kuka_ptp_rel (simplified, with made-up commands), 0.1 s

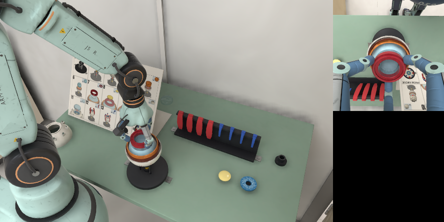R joints 32 -5 141 6 38 -97, 222 -147 993, 0 0 -100, 50 87 -1, 62, tips 0 -39 146, 35 20 146, -34 20 146. Torso joints 276. Base. Camera -224 -506 1646, 62 36 -70, 45 -89 -6

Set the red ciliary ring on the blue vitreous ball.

PTP_REL {A1 -0.02, A2 0.31, A3 0.10, A4 0.06, A5 -0.41, A6 -0.05}
GRIP(48.0)
